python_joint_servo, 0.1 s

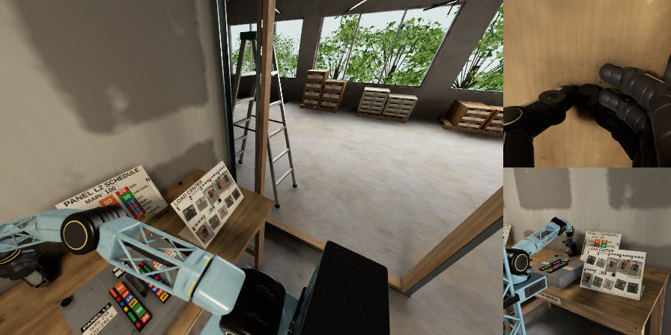R joints -10 74 34 41 -34 72 32, 927 334 24, 0 0 -100, 100 1 0, 23, tips 0 -23 175, 30 22 178, 0 23 178, -30 22 177. Torso joints 526. Base. Camera -13 129 836, 44 -70 -56, -84 -53 0
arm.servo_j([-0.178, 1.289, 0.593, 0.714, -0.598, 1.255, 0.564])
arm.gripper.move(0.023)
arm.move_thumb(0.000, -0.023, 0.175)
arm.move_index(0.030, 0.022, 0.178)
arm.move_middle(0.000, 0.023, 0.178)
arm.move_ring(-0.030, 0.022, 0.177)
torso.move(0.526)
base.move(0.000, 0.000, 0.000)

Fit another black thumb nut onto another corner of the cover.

arm.servo_j([-0.178, 1.289, 0.593, 0.713, -0.598, 1.257, 0.563])
arm.gripper.move(0.004)
arm.move_thumb(0.000, -0.002, 0.167)
arm.move_index(0.030, 0.011, 0.175)
arm.move_middle(0.000, 0.010, 0.174)
arm.move_ring(-0.030, 0.011, 0.174)
